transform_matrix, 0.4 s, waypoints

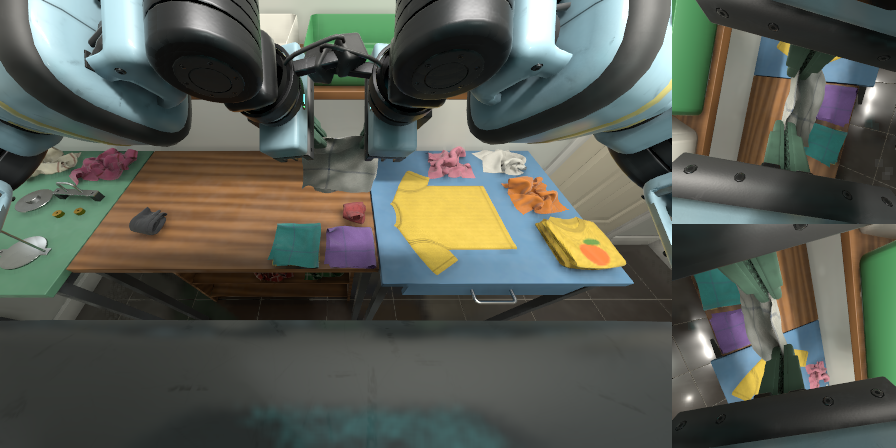R 460 -49 1167, 58 12 -81, 81 0 58, 3. L 460 28 1169, 56 -29 -78, -81 0 -58, 3. Base. Head 0 54. Camera 145 0 1377, 58 0 -81, 0 -100 0
right matrix: -0.067 0.812 0.580 0.460 0.993 -0.002 0.118 -0.049 0.097 0.584 -0.806 1.167; gripper: 0.003
left matrix: -0.166 -0.811 0.561 0.460 -0.958 -0.002 -0.287 0.028 0.233 -0.585 -0.777 1.169; gripper: 0.003
base: 0.000 0.000 0.000
head: 0.002 0.949

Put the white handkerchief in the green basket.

right matrix: -0.065 0.819 0.570 0.461 0.993 -0.003 0.117 -0.049 0.097 0.574 -0.813 1.202; gripper: 0.000
left matrix: -0.163 -0.819 0.550 0.462 -0.958 -0.002 -0.287 0.029 0.236 -0.574 -0.784 1.204; gripper: 0.000
head: 0.001 0.948
